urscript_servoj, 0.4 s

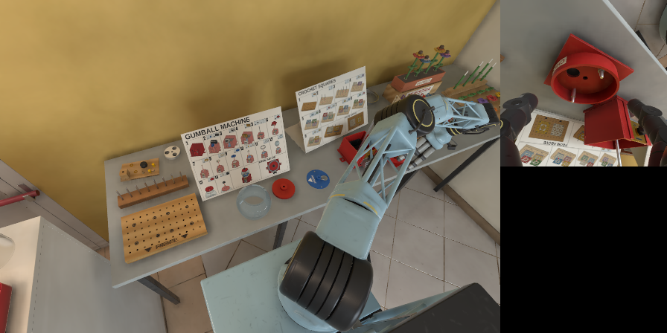R joints 54 84 -58 49 86 94 133, 435 -777 81, 42 33 -85, -61 79 0, 125, tips 0 -76 176, 30 124 157, 0 73 178, -30 124 157. Torso joints 627. Base. Camera 9 174 920, 56 -23 -80, -38 -93 0
servoj([0.9372, 1.4638, -1.0112, 0.8475, 1.4952, 1.6463, 2.3278])
rq_move(45)
set_thumb([0.000, -0.076, 0.176])
set_index([0.030, 0.124, 0.157])
set_middle([0.000, 0.073, 0.178])
set_ring([-0.030, 0.124, 0.157])
set_torso([0.627])
set_base([0.000, 0.000, 0.0000])

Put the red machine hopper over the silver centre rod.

servoj([0.9364, 1.4750, -1.0065, 0.8440, 1.4983, 1.6385, 2.3218])
rq_move(44)
set_index([0.030, 0.125, 0.157])
set_base([0.000, 0.000, -0.0002])
